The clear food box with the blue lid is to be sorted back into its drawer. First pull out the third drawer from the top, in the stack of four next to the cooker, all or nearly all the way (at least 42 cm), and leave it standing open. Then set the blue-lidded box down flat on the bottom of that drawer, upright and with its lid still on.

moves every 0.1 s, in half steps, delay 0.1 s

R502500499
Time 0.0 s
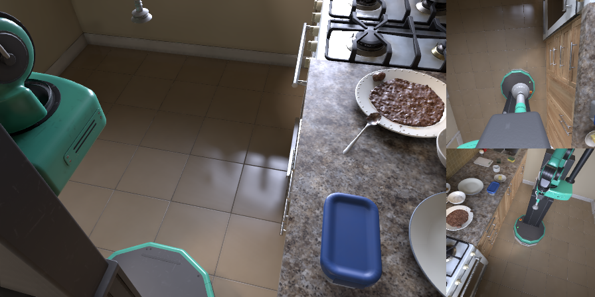C549 R451590420501600501597500475040e419484358

R502502499
R502510499e500510500
R502520499e500522500
R502530499e499532498
R502536499e499538498
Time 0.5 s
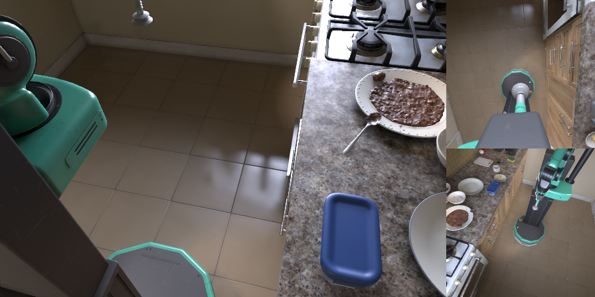C549 R451593420501600501597500475040e419488358

R502546499e501542502
R502554499e504544505
R502550499e501544504
R501544498e500544500
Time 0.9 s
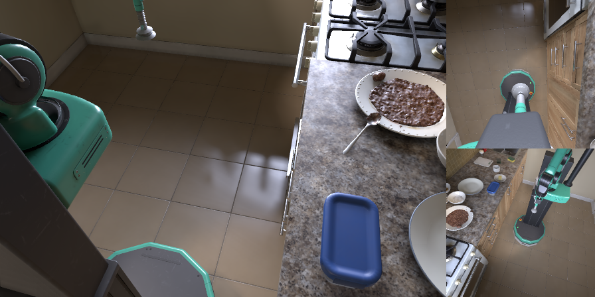C549 R451603420501600501597500475040e419497359

R501540498e499542498
R501542498e500542500
R502540499e500542500
R502542499e500542500
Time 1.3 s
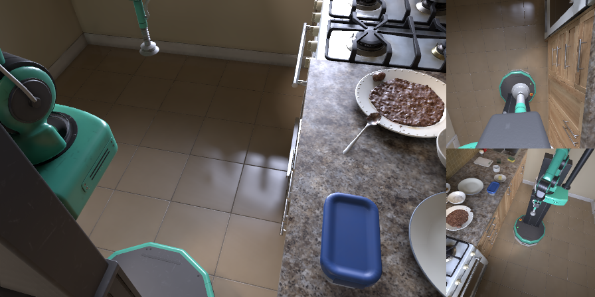C549 R451612420501600501597500475040e419506358

R502540499e500542500
R502542499e500542500
R502540499e500542500
R502540499e499542498
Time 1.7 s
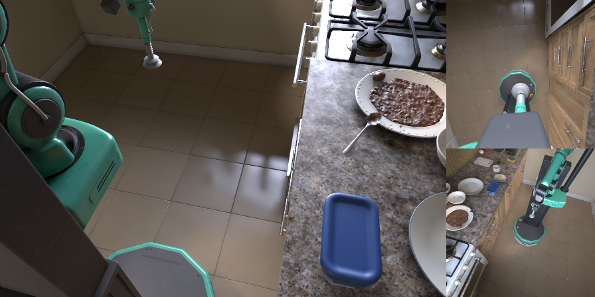C549 R451621420501600501597500475040e419515359

R502542499e499542498
R502544499e500542500
R500540500e500542500
R500540500e499542498
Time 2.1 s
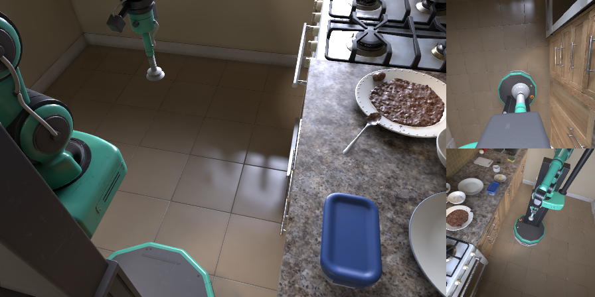C549 R451630420501600501597500475040e419524359

R502542499e499544498
R501544498e500544500
R501542498e500542500
R502540499e500540500
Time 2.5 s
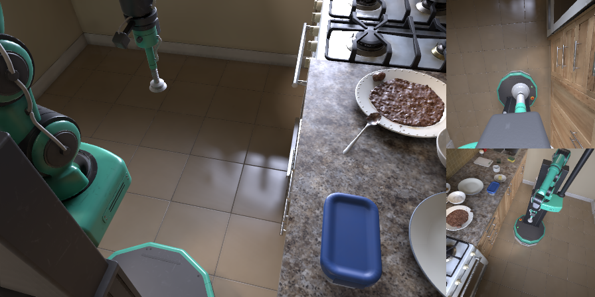C549 R451639420501600501597500475040e419533358

R502540499e500542500
R502540499e499542498
R502534499e499542496
R502526499e496538495
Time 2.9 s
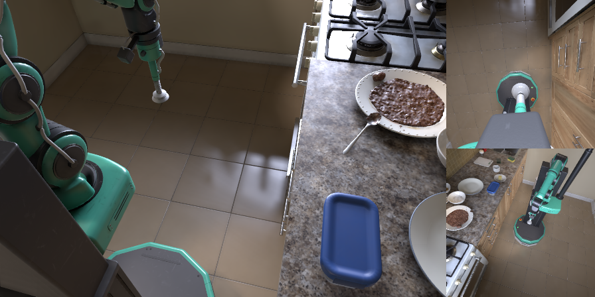C549 R451647420501600501597500475040e419541358

R502514499e499524496
hold
hold
hold
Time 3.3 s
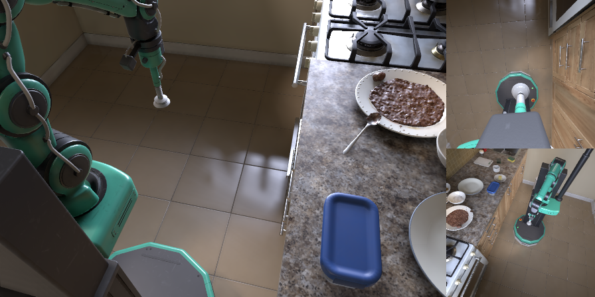C549 R451650420501600501597500475040e419544357

hold
R500502500
hold
R502508499e500506500
R502516499e500516500
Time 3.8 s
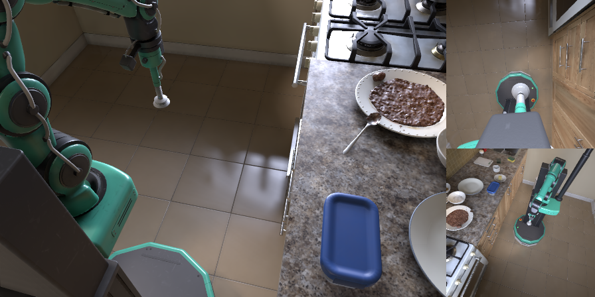C549 R451650420501600501597500475040e419545358

R502526499e500528500
R502536499e500536500
R502544499e501542502
R502552499e501544504
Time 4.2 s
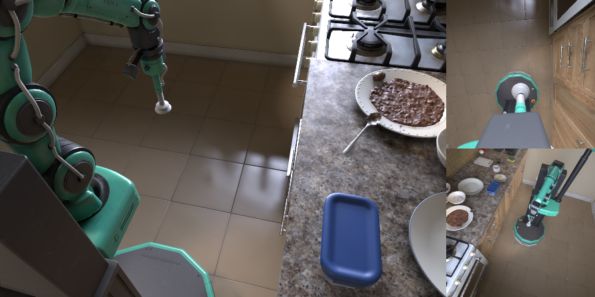C549 R451658420501600501597500475040e419552358

R502554499e501544504
R499548498e501544502
R499542498e500542500
R502538499e499542498
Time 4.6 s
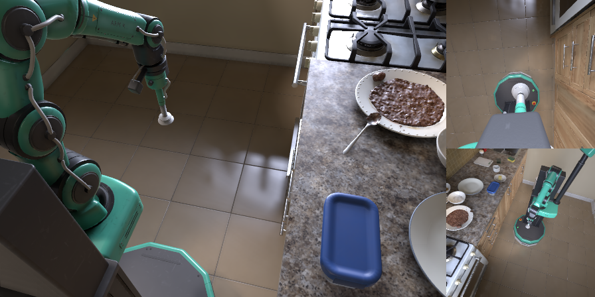C549 R451668420501600501597500475040e419561358

R502540499e500542500
R502544499e500542500
R500542500e500542500
R502540499e499542498
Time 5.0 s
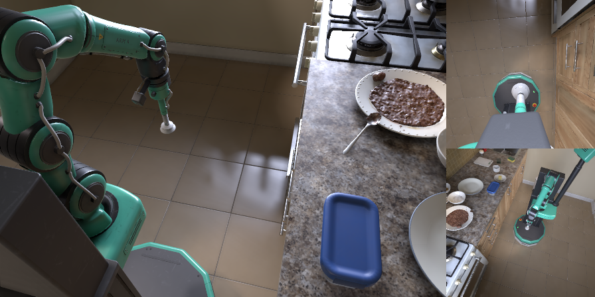C549 R451677420501600501597500475040e419570359

R502540499e499542498
R502542499e500542500
R500544500e500542500
R500542500e500542500
